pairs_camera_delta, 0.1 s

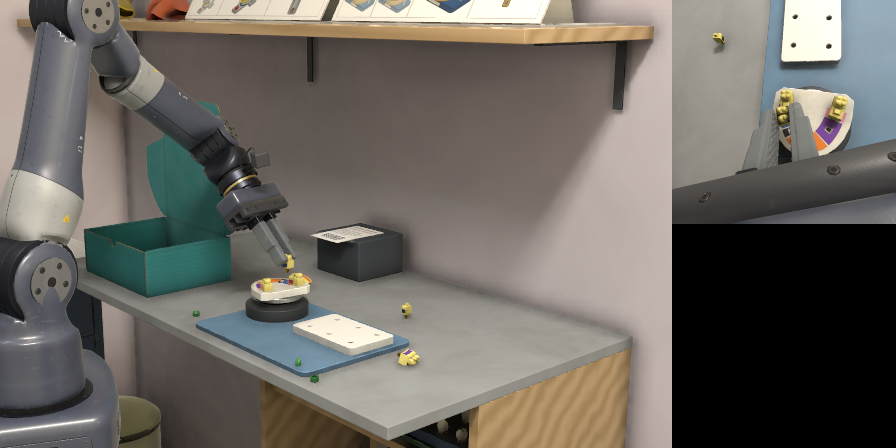R -83 50 1537, 53 83 -20, -55 16 -82, 13. Camera 480, 0 -98 -22

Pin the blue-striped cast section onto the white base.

position x=+0 y=+2 z=+0 rotation rx=+0.1 ry=+0.1 rz=+0.1 grip=-5
